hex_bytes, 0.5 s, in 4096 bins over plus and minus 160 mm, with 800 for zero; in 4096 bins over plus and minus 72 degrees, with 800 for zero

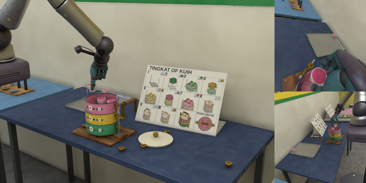R -208 425 1460, -21 98 -2, -13 -1 99, 23, tips 15 21 124, 15 73 125, 6 45 62, -10 42 56, -22 42 51. Base. Camera 659, 0 30 95, 100 1 0

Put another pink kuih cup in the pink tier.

79A7D59D58077FD7F4E9E800800800800800800800800800800800800800800800800800800
